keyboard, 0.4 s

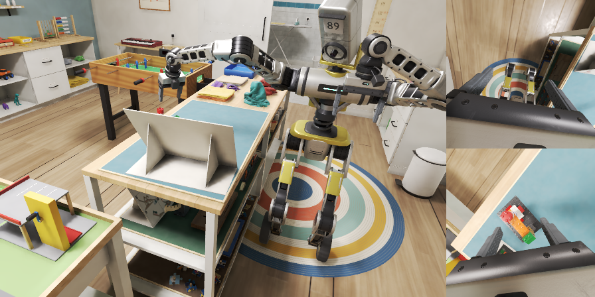R -228 442 1233, -19 94 27, 82 0 57, 80. L 435 321 813, 0 100 0, -94 0 34, 110. Base. Camera 667, 2 50 87, 100 -5 0

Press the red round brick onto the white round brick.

R> d82 r18 s2
